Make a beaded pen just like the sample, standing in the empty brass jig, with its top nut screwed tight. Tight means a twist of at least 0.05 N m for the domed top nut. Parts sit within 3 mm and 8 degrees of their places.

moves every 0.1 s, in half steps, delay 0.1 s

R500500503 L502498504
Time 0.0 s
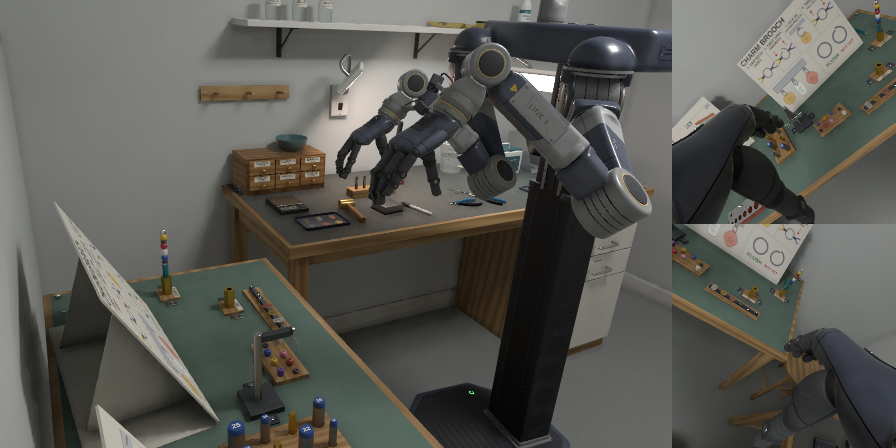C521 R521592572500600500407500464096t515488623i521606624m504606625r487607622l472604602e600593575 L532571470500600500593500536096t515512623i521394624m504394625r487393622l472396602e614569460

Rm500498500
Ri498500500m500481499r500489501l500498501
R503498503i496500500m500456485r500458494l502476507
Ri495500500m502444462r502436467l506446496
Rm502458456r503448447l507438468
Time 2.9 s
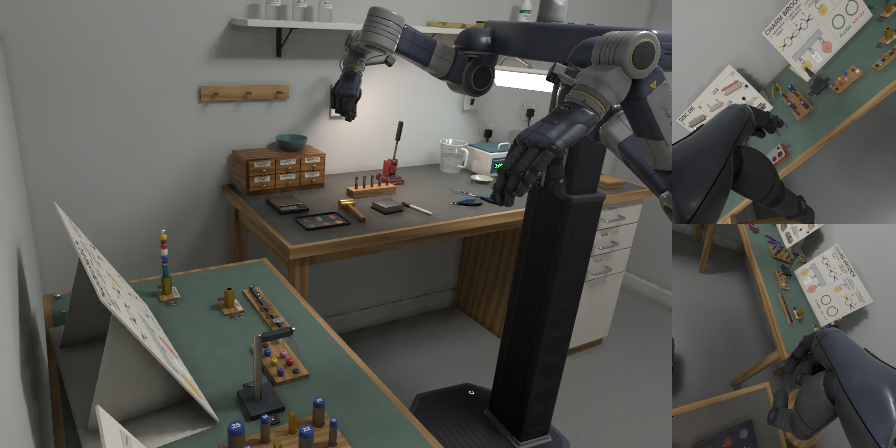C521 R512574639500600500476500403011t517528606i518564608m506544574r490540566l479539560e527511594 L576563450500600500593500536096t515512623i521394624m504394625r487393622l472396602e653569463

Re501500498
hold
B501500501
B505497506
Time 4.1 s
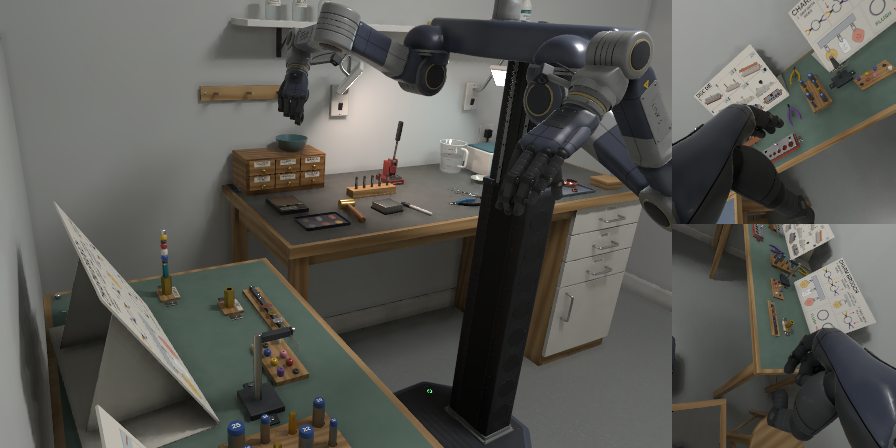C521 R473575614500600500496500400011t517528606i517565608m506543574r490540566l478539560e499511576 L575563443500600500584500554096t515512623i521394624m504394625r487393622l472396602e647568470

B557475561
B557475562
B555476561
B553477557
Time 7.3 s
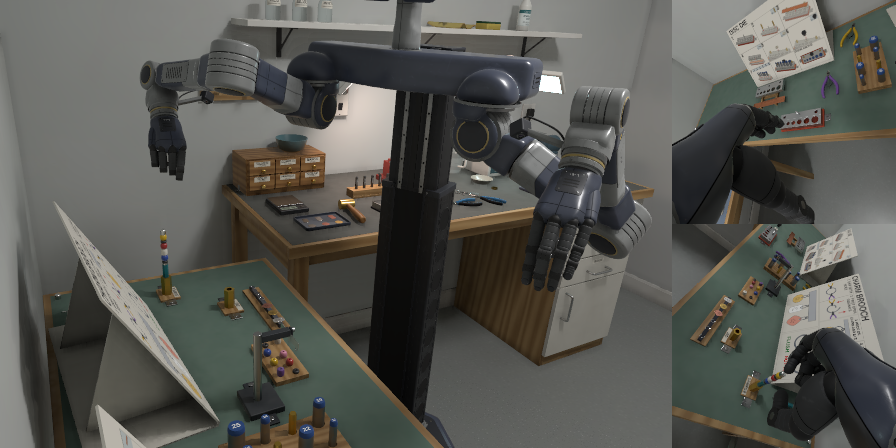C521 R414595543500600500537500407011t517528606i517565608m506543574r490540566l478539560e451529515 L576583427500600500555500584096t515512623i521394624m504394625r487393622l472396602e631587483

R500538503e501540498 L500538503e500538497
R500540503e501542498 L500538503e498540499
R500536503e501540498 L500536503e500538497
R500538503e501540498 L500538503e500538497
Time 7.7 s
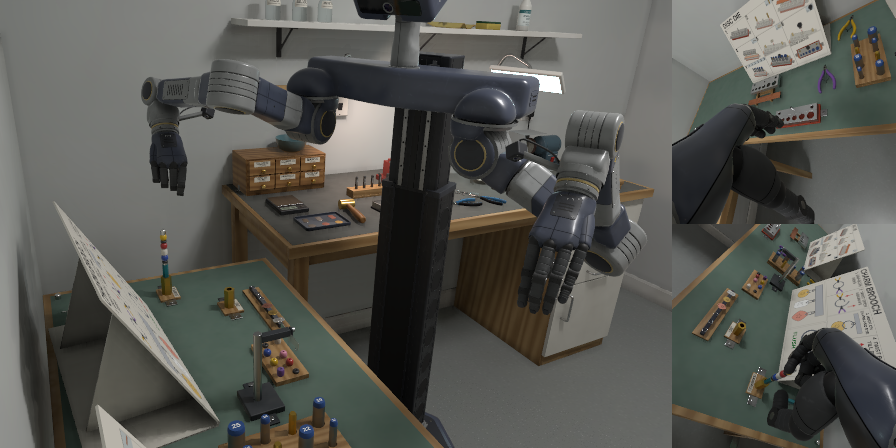C521 R414604543500600500537500407011t517528606i517565608m506543574r490540566l478539560e452538515 L576592427500600500555500584096t515512623i521394624m504394625r487393622l472396602e631596483

R500534503e503536500 L500532503e501534496
R500522503e504528501 L500522503e501524493
R500508503
L500500503
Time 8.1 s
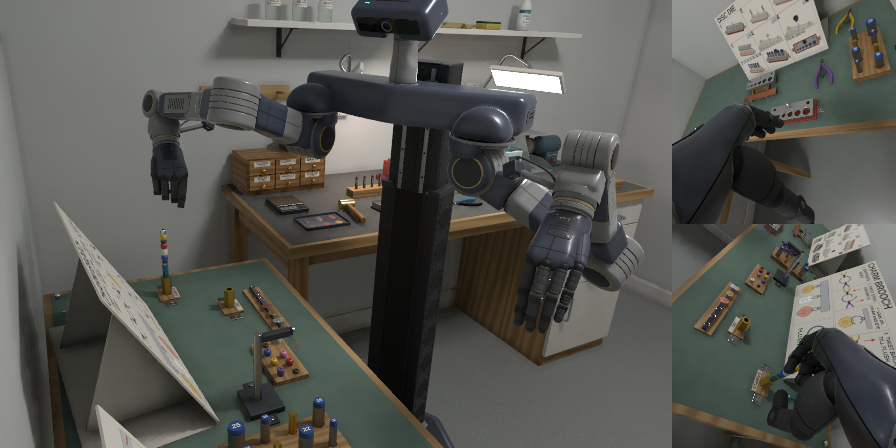C521 R414610543500600500537500407011t517528606i517565608m506543574r490540566l478539560e452546515 L576598427500600500555500584096t515512623i521394624m504394625r487393622l472396602e631603482

hold
hold
hold
R481510492e493494508
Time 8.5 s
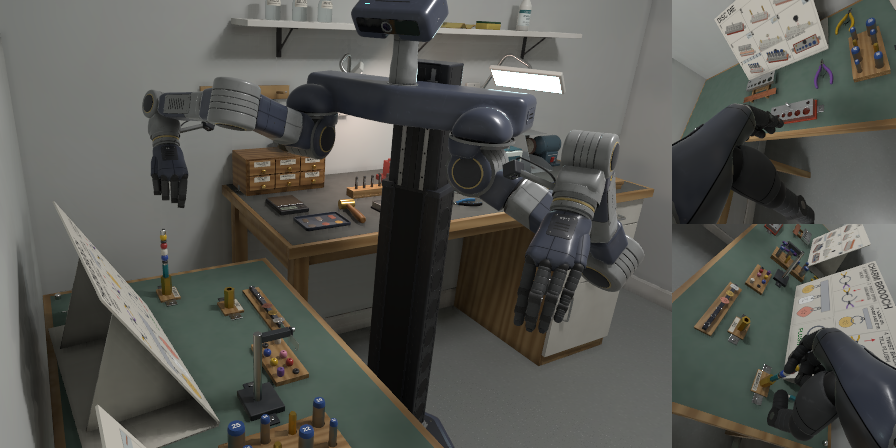C521 R415610543500600500537500407011t517528606i517565608m506543574r490540566l478539560e452546515 L576598427500600500555500584096t515512623i521394624m504394625r487393622l472396602e631604482

R458520482501498498500e483490514
R436530474501494498500e467508517
R421544466501492498500e454532516
R422558459501492498500e453530521
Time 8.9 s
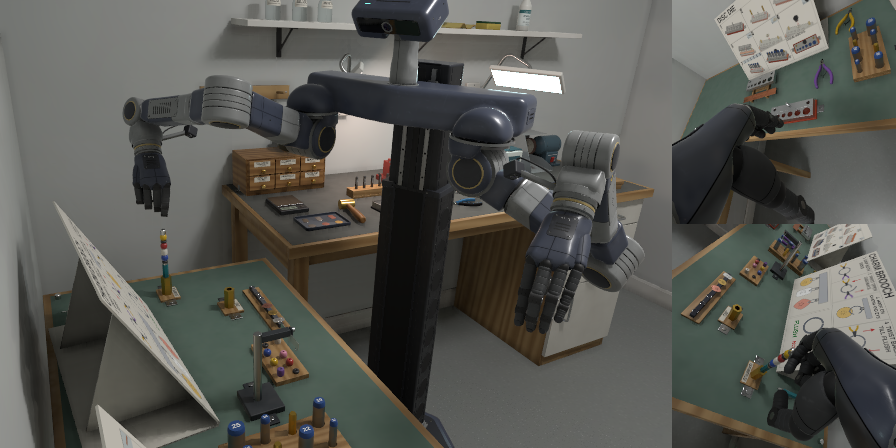C521 R404615538501600501540500408011t517528606i517565608m506543574r490540566l478539560e448546518 L576598427500600500555500584096t515512623i521394624m504394625r487393622l472396602e631604482

R428566454500494500500e455524525
R435568450500494500500e459538520
R439568448500494500500
R442570445499494502500
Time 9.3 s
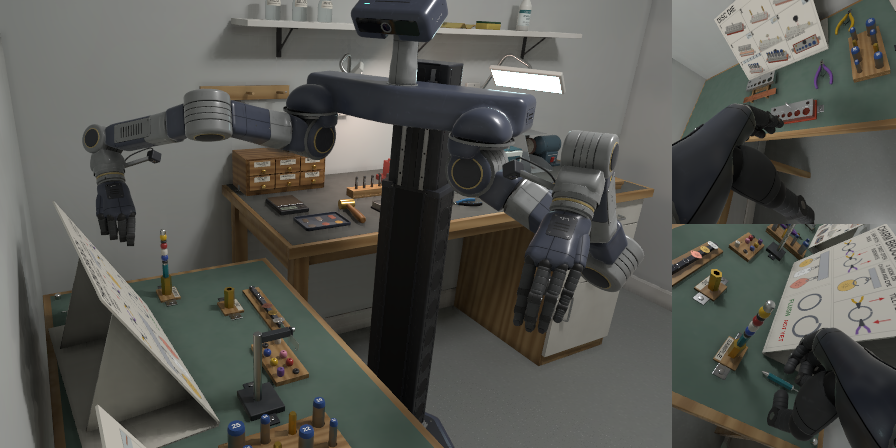C521 R386632526504600502545500411011t517528606i517565608m506543574r490540566l478539560e435557524 L576598427500600500555500584096t515512623i521394624m504394625r487393622l472396602e631604482

R443566446499496502500
R454554455499498502500
R469538468499498502500
R485520484
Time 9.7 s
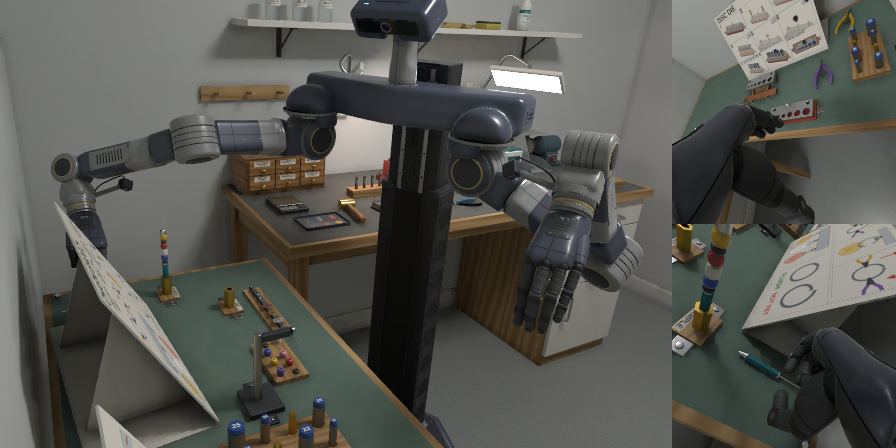C521 R377643516504600502547500412011t517528606i517565608m506543574r490540566l478539560e430566528 L576598427500600500555500584096t515512623i521394624m504394625r487393622l472396602e631604482

hold
hold
hold
hold
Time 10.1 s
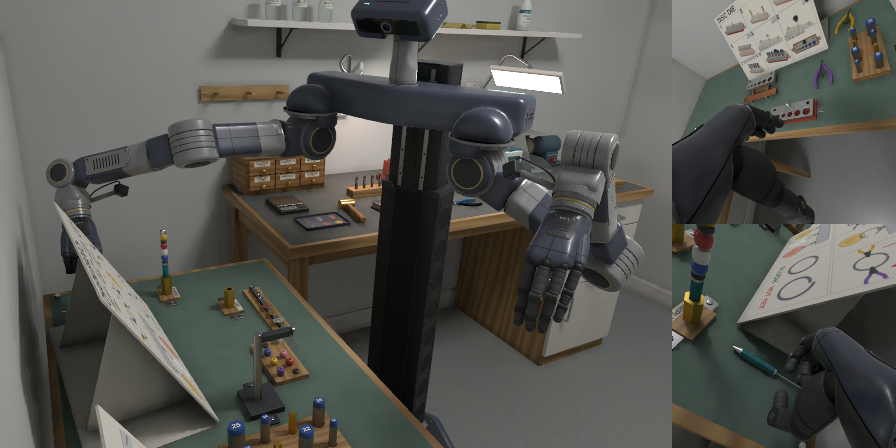C521 R375644515503600502548500412011t517528606i517565608m506543574r490540566l478539560e428569529 L576598427500600500555500584096t515512623i521394624m504394625r487393622l472396602e631604482

hold
hold
R502498504
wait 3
Re500514497
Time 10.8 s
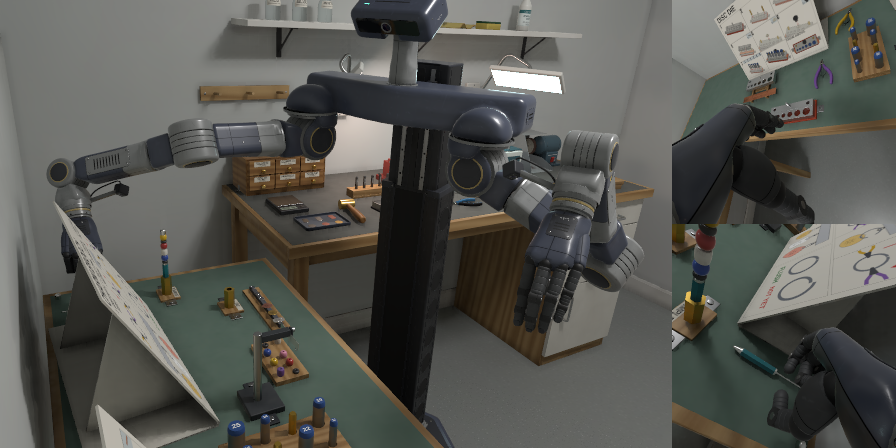C521 R375644515503600502548500412011t517528606i517565608m506543574r490540566l478539560e428569529 L576598427500600500555500584096t515512623i521394624m504394625r487393622l472396602e631604482

R500500503e507532492 Le498502499
Re508546491
Re509548492
Re508550497
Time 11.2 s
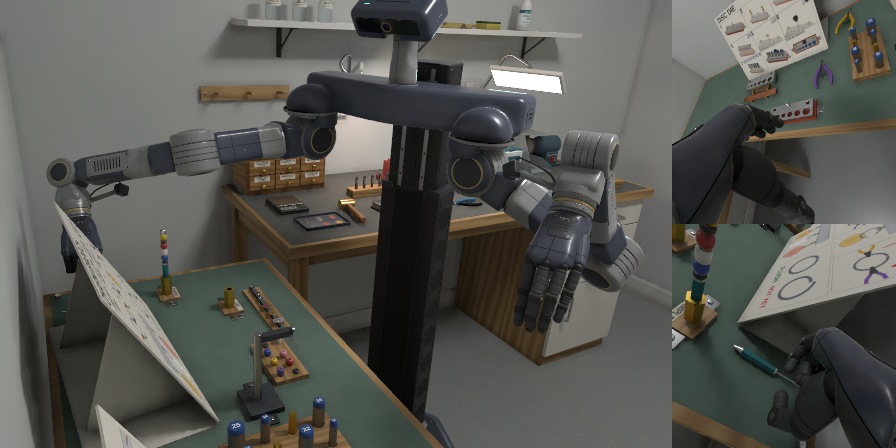C521 R375644515503600502548500412011t517528606i517565608m506543574r490540566l478539560e430575527 L576598427500600500555500584096t515512623i521394624m504394625r487393622l472396602e631604482

Re507550501
Re503546505
Re503546508
Re502548513
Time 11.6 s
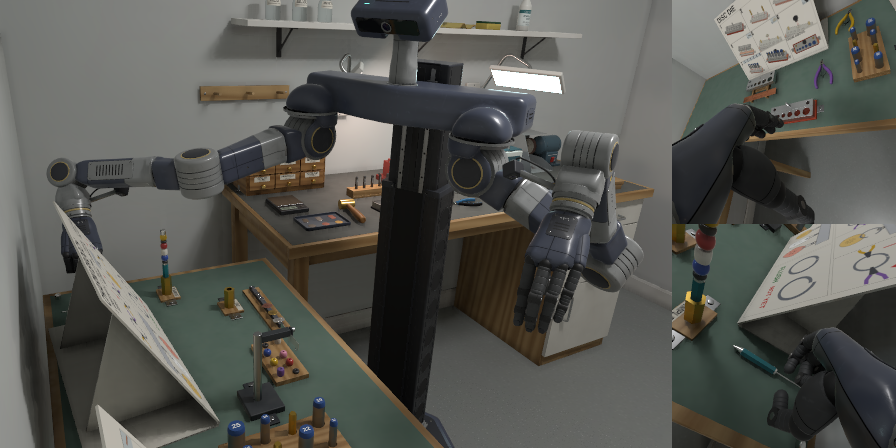C521 R375644515503600502548500412011t517528606i517565608m506543574r490540566l478539560e431585527 L576598427500600500555500584096t515512623i521394624m504394625r487393622l472396602e631604482

Re500544516
Re500542518
Re497540521
Re498538524
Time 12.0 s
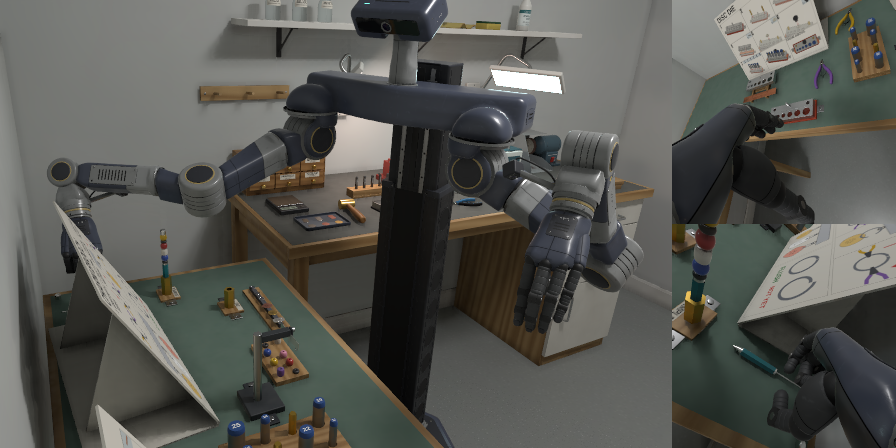C521 R375644515503600502548501412011t517528606i517565608m506543574r490540566l478539560e432595530 L576598427500600500555500584096t515512623i521394624m504394625r487393622l472396602e631604482

Re496536526
Re495534527
Re495530530
Re493528533
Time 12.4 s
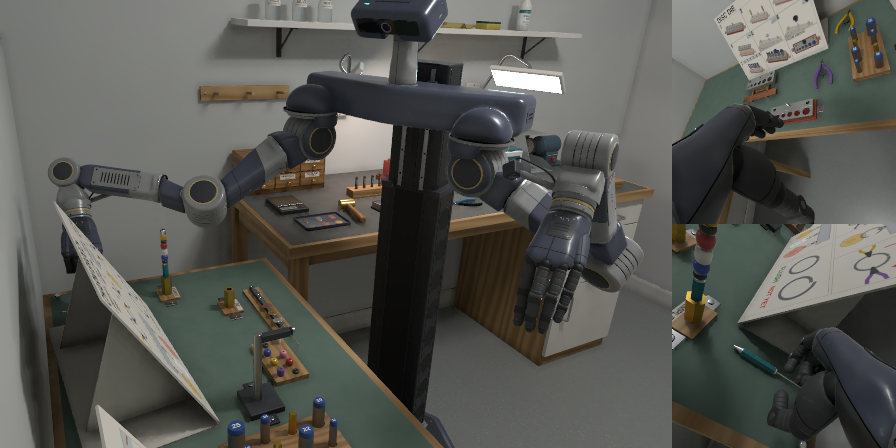C521 R375644515503600502548501412011t517528606i517565608m506543574r490540566l478539560e432604536 L576598427500600500555500584096t515512623i521394624m504394625r487393622l472396602e631604482

Re493526533
Re491522535
Re492518538
Re490516539
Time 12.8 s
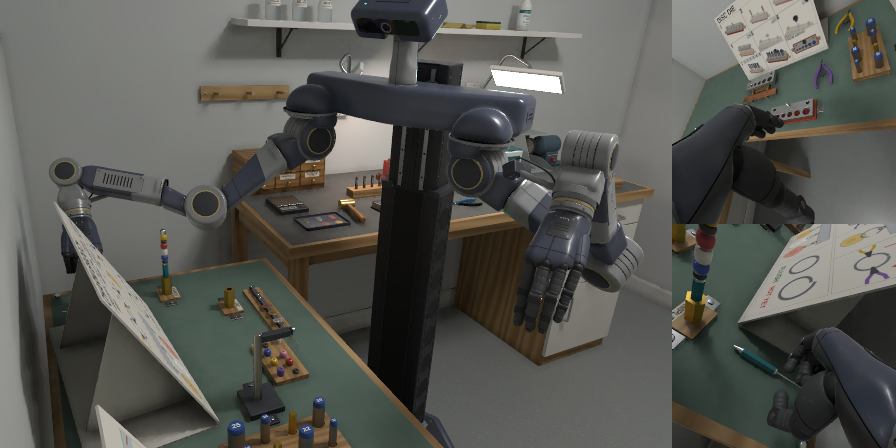C521 R375644515503600502548501412011t517528606i517565608m506543574r490540566l478539560e430609543 L576598427500600500555500584096t515512623i521394624m504394625r487393622l472396602e631604482

Re490514536
hold
hold
R508512491
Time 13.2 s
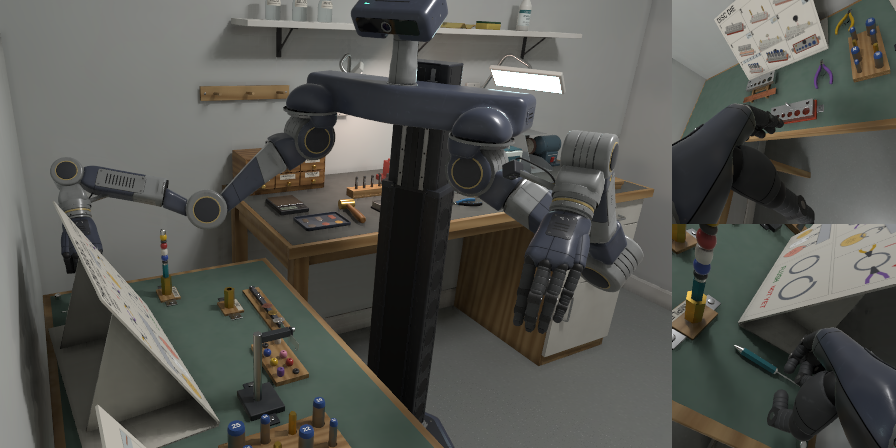C521 R375644515503600502548501412011t517528606i517565608m506543574r490540566l478539560e429612550 L576598427500600500555500584096t515512623i521394624m504394625r487393622l472396602e631604482

R514526480498500499500
R519536472
R520542470
R515540479
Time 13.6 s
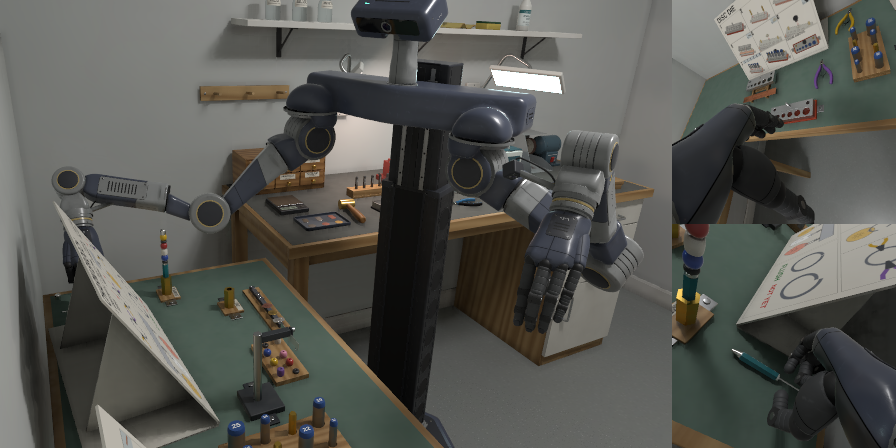C521 R378650511504600501548500412011t517528606i517565608m506543574r490540566l478539560e431615549 L576598427500600500555500584096t515512623i521394624m504394625r487393622l472396602e631604482

R508530491
R501522498
R502516501
R500508503
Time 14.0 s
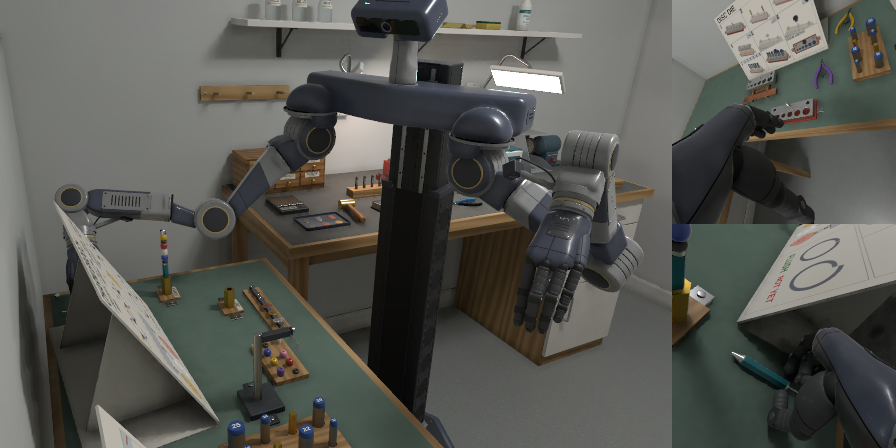C521 R380657508504600502548500412011t517528606i517565608m506543574r490540566l478539560e434617548 L576598427500600500555500584096t515512623i521394624m504394625r487393622l472396602e631604482

hold
Ri500501500
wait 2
Ri500501501
Rt500504501i500497501
Ri500496501
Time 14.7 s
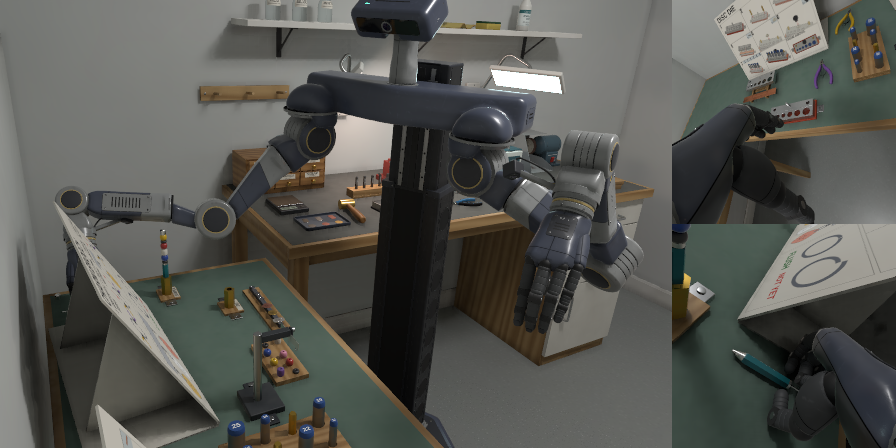C521 R380658508503600501548500412011t517528606i518565607m506543574r490540566l478539560e434617548 L576598427500600500555500584096t515512623i521394624m504394625r487393622l472396602e631604482

Rt500504500
Rt500503500i500495500
Ri500495500
Rt500502500
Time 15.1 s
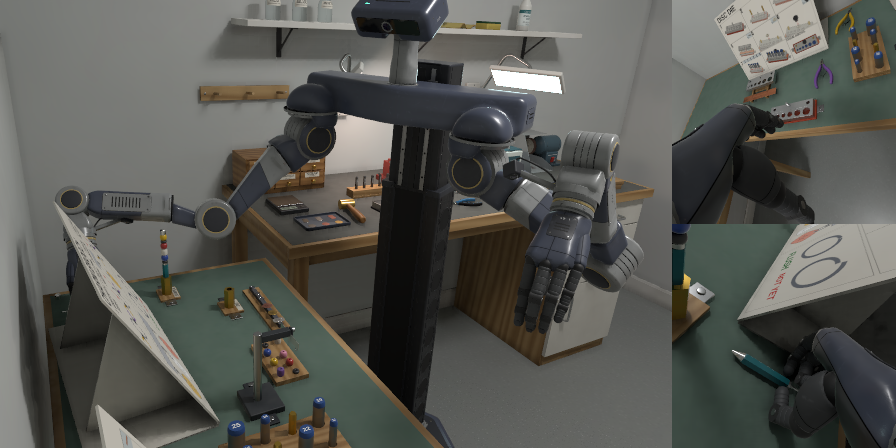C521 R380658508503600501548499412005t517532606i518562608m506543574r490540566l478539560e434617548 L576598427500600500555500584096t515512623i521394624m504394625r487393622l472396602e631604482

Rt500502500i500495500
Rt501500500
Ri500499499
Rt501502498i501498498m500500497r500500497l501500497
hold
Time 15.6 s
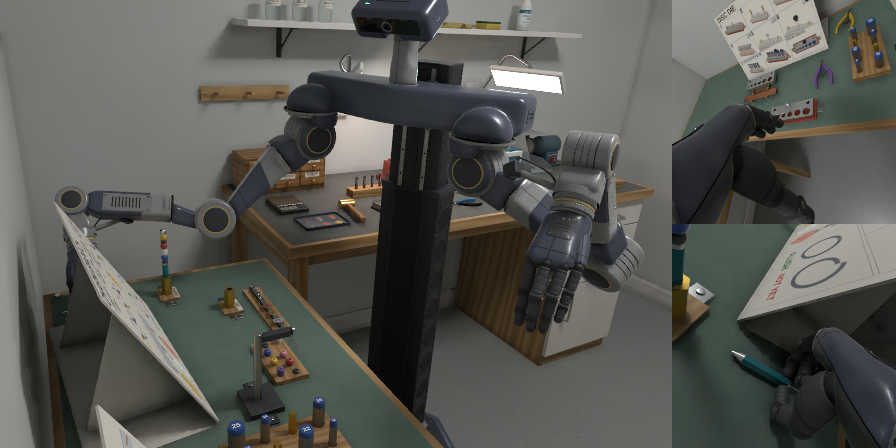C521 R380658508503600501548499412002t518533606i518558608m506543574r490540566l478539560e434617548 L576598427500600500555500584096t515512623i521394624m504394625r487393622l472396602e631604482

Rt500504499i500496499m500500497r500500497
Rm500500497r500500497l501501497
Rm500500497
Rm500500497r500500497
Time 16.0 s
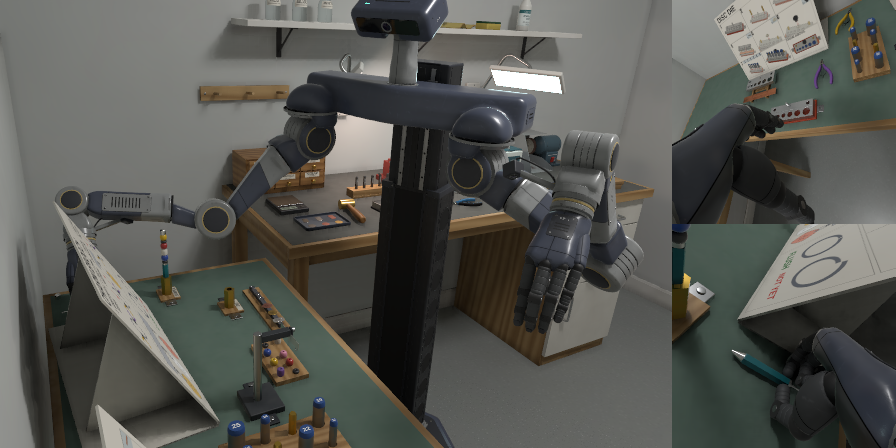C521 R380658508503600501548499412001t517534606i519558607m506543570r490540562l479539556e434617548 L576598427500600500555500584096t515512623i521394624m504394625r487393622l472396602e631604482

R500500503m500500497r500501497l500500498
R500494503
R499484504
R497474510i501496499m500501498r500501499l500501499
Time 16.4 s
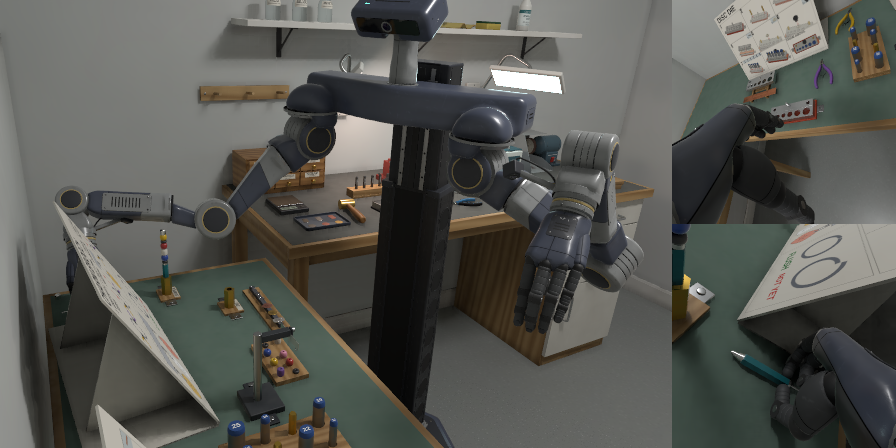C521 R380657508504600501548500412001t517534606i518557607m506543566r490541559l479540553e433617548 L576598427500600500555500584096t515512623i521394624m504394625r487393622l472396602e631604482

R495470522
R494470547
R494472569t500504498r499501499
R505480568
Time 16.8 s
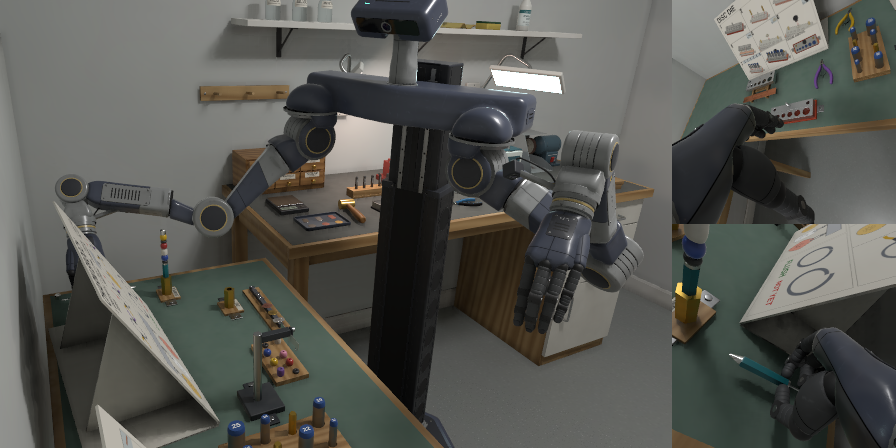C521 R378652513503600501548500412001t517534606i519557608m506544564r490541558l479541553e432617550 L576598427500600500555500584096t515512623i521394624m504394625r487393622l472396602e631604482

R511486557500500500500e502526547
R517488551e496530581
R524490552e499528599
R544494553e512530608
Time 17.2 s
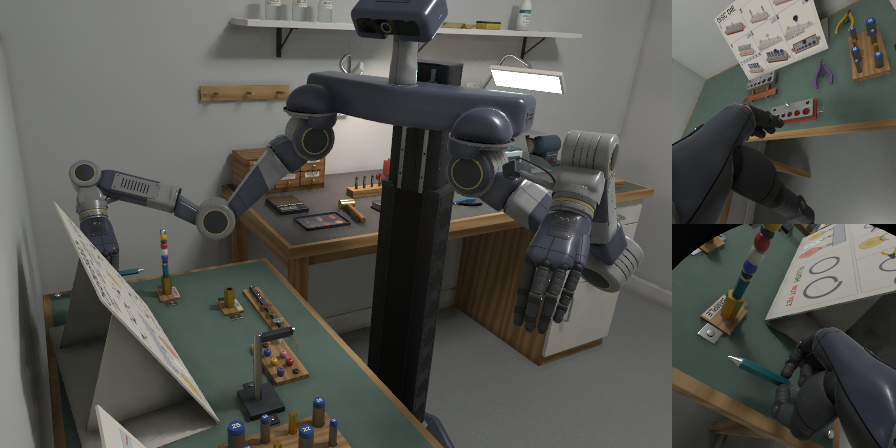C521 R380648526503600501547500412001t517535606i519557608m506544564r490542557l478541552e432622561 L576598427500600500555500584096t515512623i521394624m504394625r487393622l472396602e631604482

R565496553e528534608
R580496551e540532600
R592496550498498499500e548528594
R596498548498490499500e549518590
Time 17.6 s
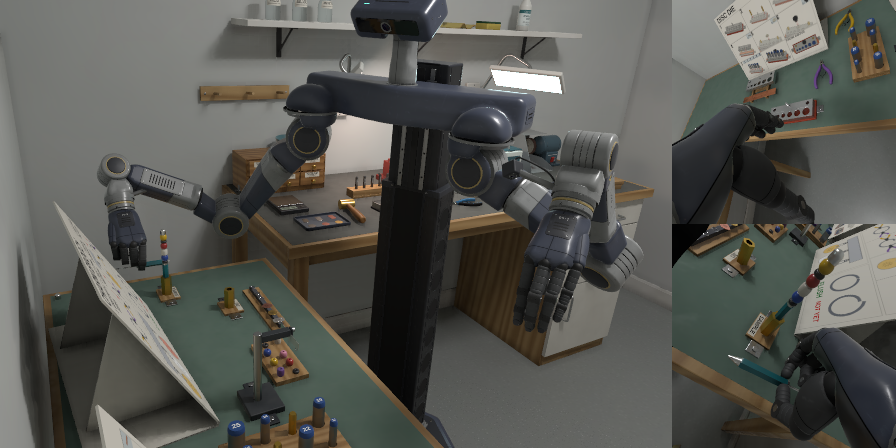C521 R396647539502600502548500412000t517535606i519557608m506544564r490542557l478541552e441631590 L576598427500600500555500584096t515512623i521394624m504394625r487393622l472396602e631604482

R597500544500480497500e546508584
R592502534500474497500e537498571
R583504524500470497500e527494555
R562506514501466498500e510488538
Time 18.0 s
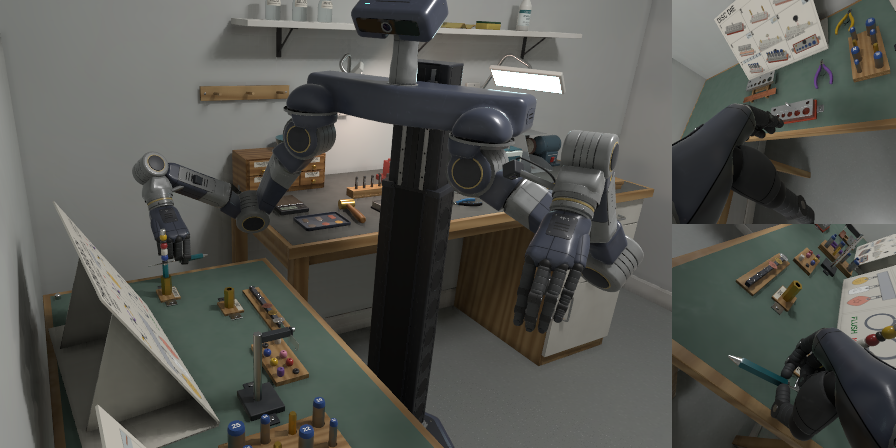C521 R417647547502600502561500421000t517535606i519557608m506544564r490542557l478541552e450632606 L576598427500600500555500584096t515512623i521394624m504394625r487393622l472396602e631604482

R541504504500464500500e489478528
R531504498498464499500e476470524
R531504495500464497500t501504499i500496497e471466525
R531504495500464500500e466460521
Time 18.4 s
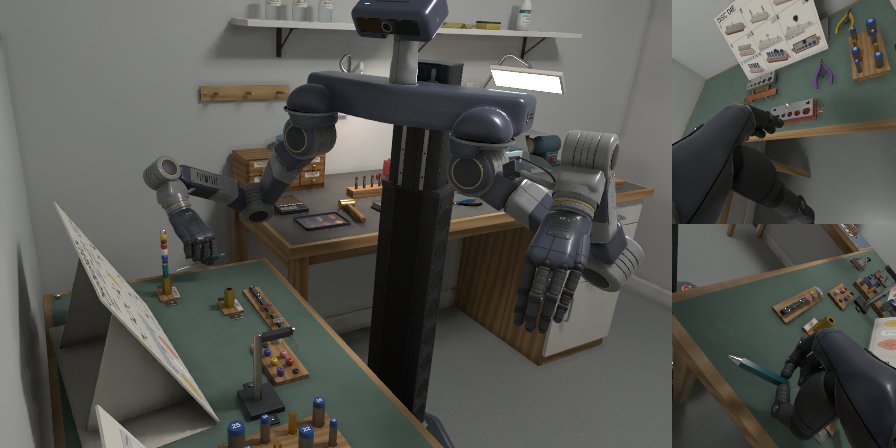C521 R426648548502600502579500438000t517535606i519557608m506544564r490542557l478541552e448628610 L576598427500600500555500584096t515512623i521394624m504394625r487393622l472396602e631604482

R531506492500462500500e464458517
R528508492498464499500e464460508
R524510494498466499500e466464503
R520520496500476500500e476472503
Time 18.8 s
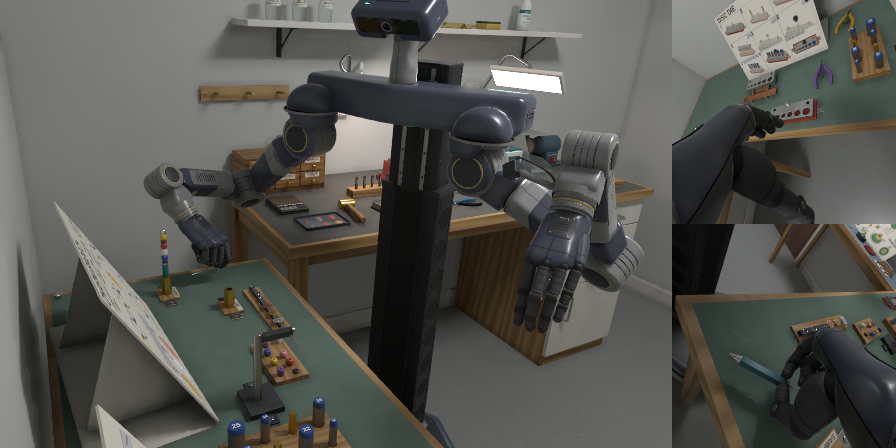C521 R433650546502600503593499463000t518535606i519556608m506544564r490542557l478541552e440619614 L576598427500600500555500584096t515512623i521394624m504394625r487393622l472396602e631604482

R515532497500488500500e486480507
R508532499e493486508
R503524503e496490507
R500512503e499494504
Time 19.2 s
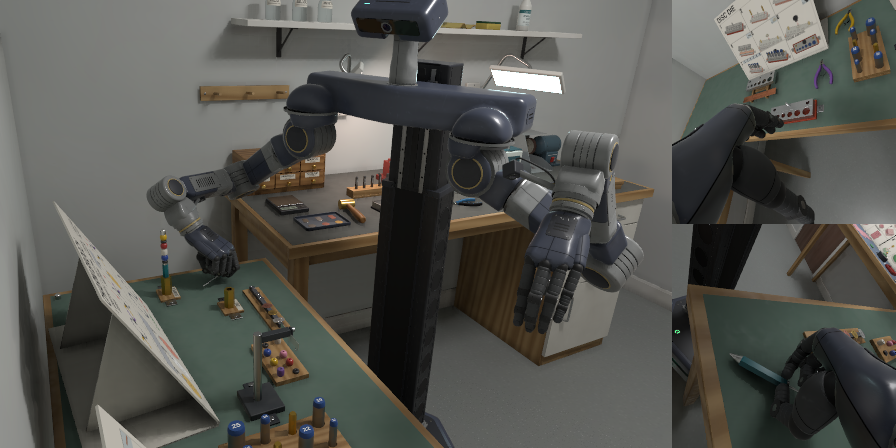C521 R436656545502600504597499474000t518535606i519557608m506544564r490542557l478541552e437613616 L576598427500600500555500584096t515512623i521394624m504394625r487393622l472396602e631604482

hold
R502502501
hold
Rt501503499i501496499
Rt500501500i500498500
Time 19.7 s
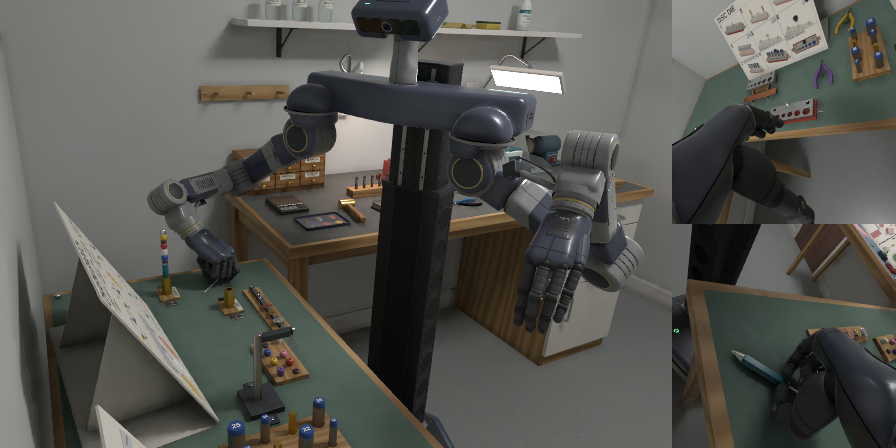C521 R436657545502600503597499474000t518535606i519556607m506544564r490542557l478541552e437613616 L576598427500600500555500584096t515512623i521394624m504394625r487393622l472396602e631604482

Rt500499500i500501500
Rt500498500i500502500
Rt500497501i500504500
Rt500496501i499505500
Rt500493501i499507500m500499503r500500502l500500502
Rm500500506l500500503
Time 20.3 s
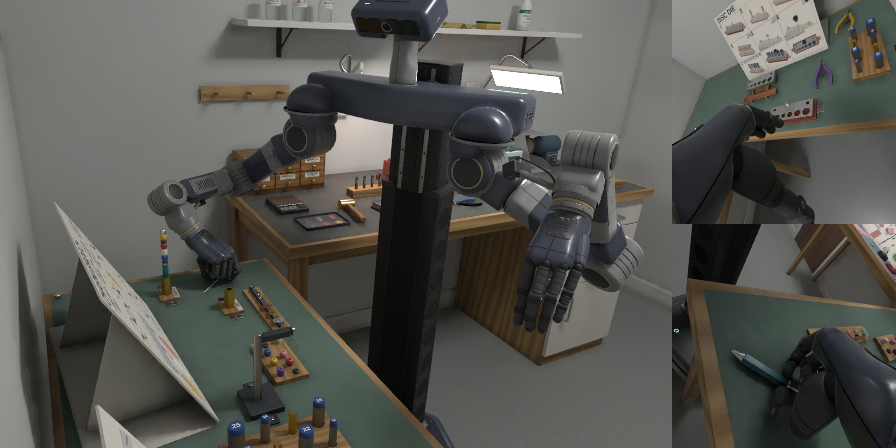C521 R436657545502600503597499474007t518531607i518561607m506544564r490542557l478541553e437613616 L576598427500600500555500584096t515512623i521394624m504394625r487393622l472396602e631604482

Rt500498499m500499507r500499506l500499503
Rm500500506l500500503
Rm500500504r500500503
R499490502r500500502l500500502e490486502
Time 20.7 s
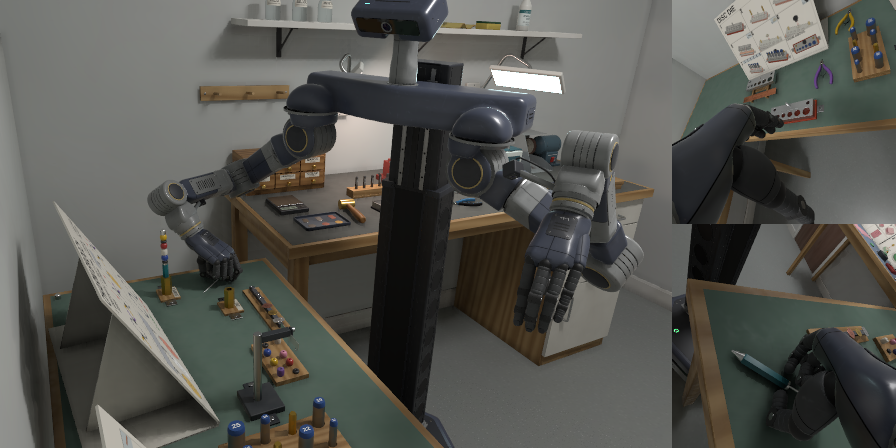C521 R436657545502600503597499474012t518528606i518565607m506543573r490541563l478541557e437613616 L576598427500600500555500584096t515512623i521394624m504394625r487393622l472396602e631604482

R499476502r500500502e481468507
R502460501m500500501e477460509
R502446501l501500501e474448509
R502446501r500499501e476450506
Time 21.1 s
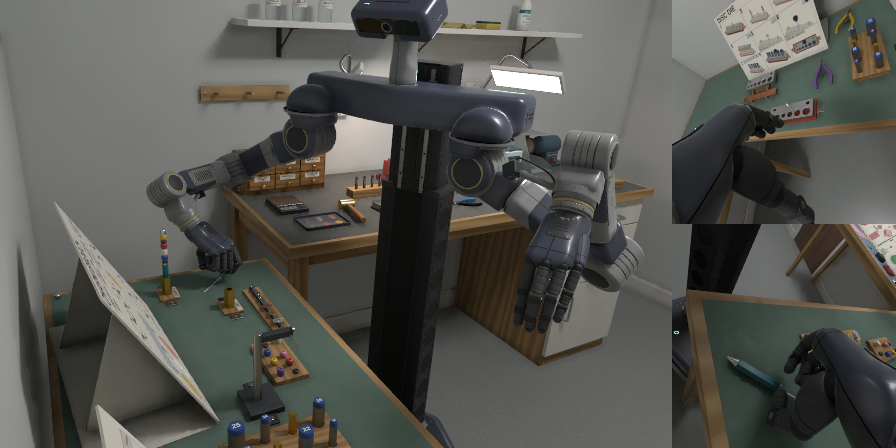C521 R436651545502600503597499474012t518528606i518565607m506543574r490541565l478540558e433608617 L576598427500600500555500584096t515512623i521394624m504394625r487393622l472396602e631604482

R500456503e485468503
R500474503l500499501
hold
hold
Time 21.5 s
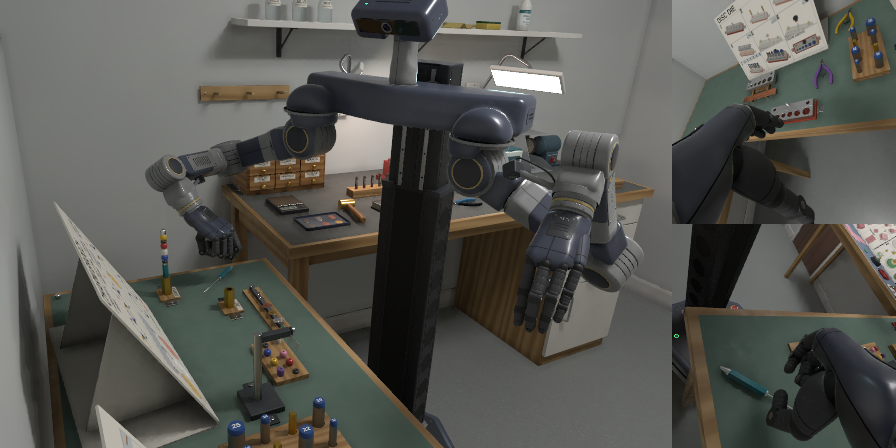C521 R436643545501600503597499474012t518528606i518565607m506543574r490540566l478540559e430600618 L576598427500600500555500584096t515512623i521394624m504394625r487393622l472396602e631604482

R502500501l501500500
B499504496
B496513485
B492525472
B488536460
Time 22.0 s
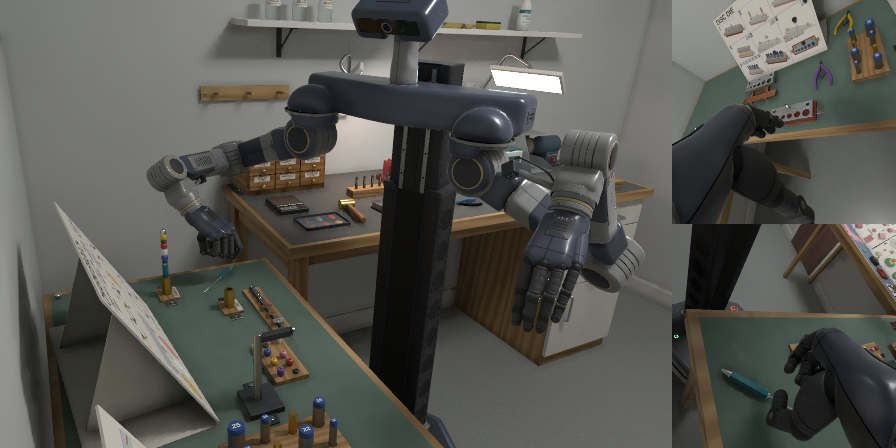C521 R437643546502600503596499472012t518528606i518565607m506543574r490540566l479539559e433600620 L575598426500600500557500582096t515512623i521394624m504394625r487393622l472396602e632604479

B486546450
B485553442
B484557437
B483559435
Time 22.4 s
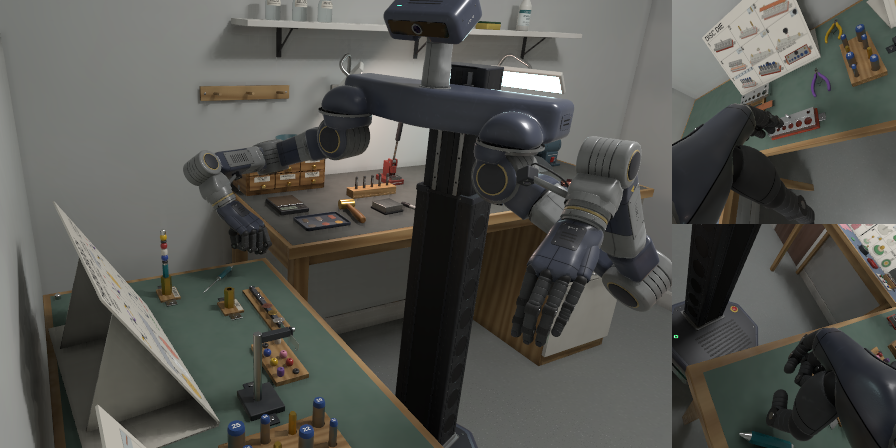C521 R459643557502600503590499456012t518528606i518565607m506543574r490540566l479539559e472600631 L574598414500600500570500571096t515512623i521394624m504394625r487393622l472396602e639604454

B483559435
B484556438
B486551444
B488543453
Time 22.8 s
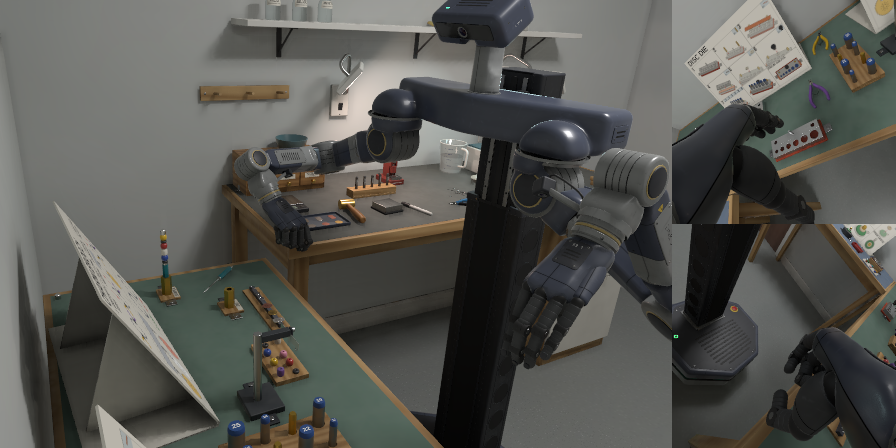C521 R484643564503600502579499439012t518528606i518565607m506543574r490540566l479539559e510600634 L569598402500600500583500556096t515512623i521394624m504394625r487393622l472396602e640604428

B490533463
B493522475
B496511488
hold
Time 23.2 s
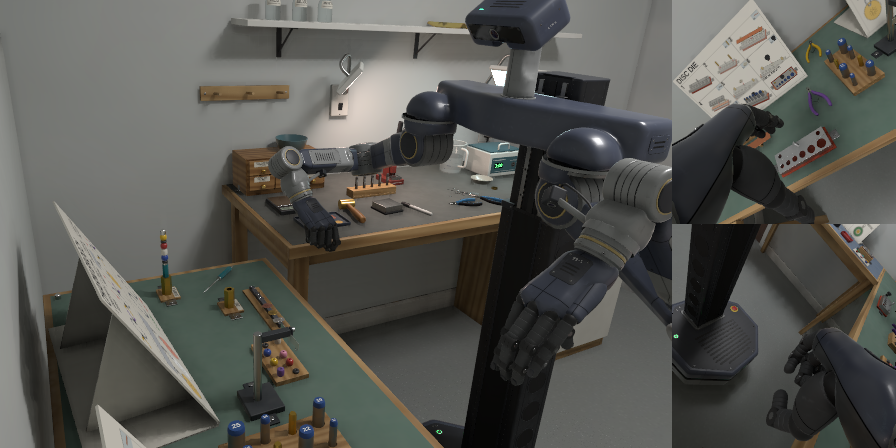C521 R497643565503600502573500432012t518528606i518565607m506543574r490540566l479539559e526600633 L566599395500600501588500548096t515512623i521394624m504394625r487393622l472396602e639604418

hold
hold
hold
hold
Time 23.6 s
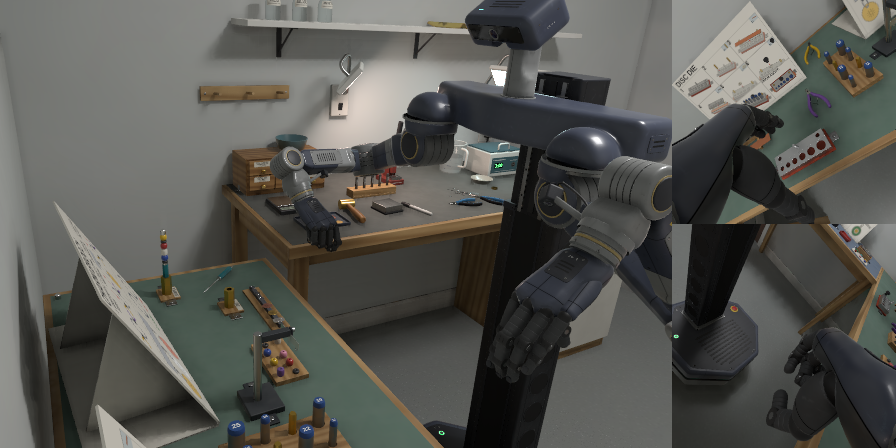C521 R497643566503600502573499432012t518528606i518565607m506543574r490540566l479539559e527600633 L565598396500600500588500547096t515512623i521394624m504394625r487393622l472396602e639604418

hold
hold
hold
R491500498499514502500
